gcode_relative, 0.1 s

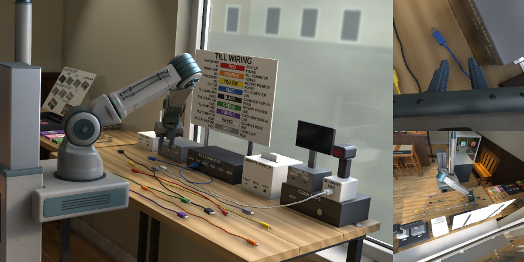R 588 286 895, 19 43 -88, 94 -34 3, 31. Base. Camera -694 -1531 1410, 61 77 -19, 79 -61 7

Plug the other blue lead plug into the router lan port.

G91 G1 X-3.0 Y11.6 Z-1.1 A-0.2 B-0.1 C5.4 S30.9
